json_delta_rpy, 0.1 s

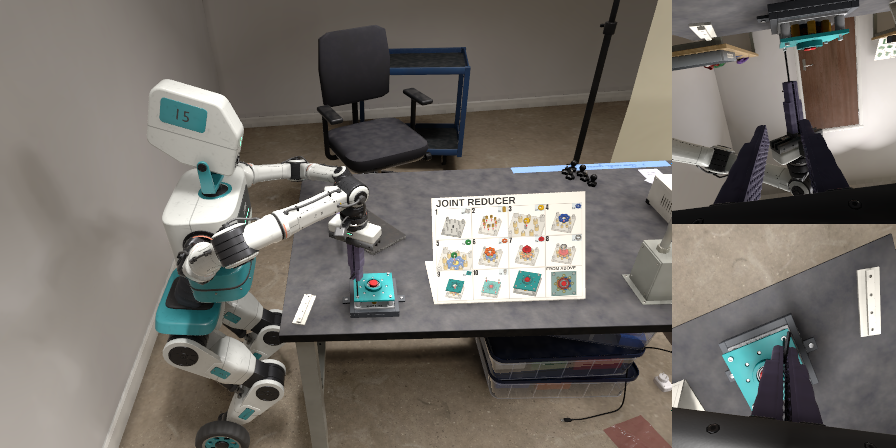R 479 -283 139, 0 0 -100, -84 55 0, 3. L 461 -54 162, 0 -100 0, 100 0 0, 36. Base. Camera 451 -1253 990, -2 82 -57, 100 -2 -6

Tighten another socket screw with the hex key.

{"right": {"position": {"x": 0.1, "y": 0.0, "z": 2.9}, "rotation": {"roll": -0.1, "pitch": 0.1, "yaw": 6.8}, "grip": 0.00}}
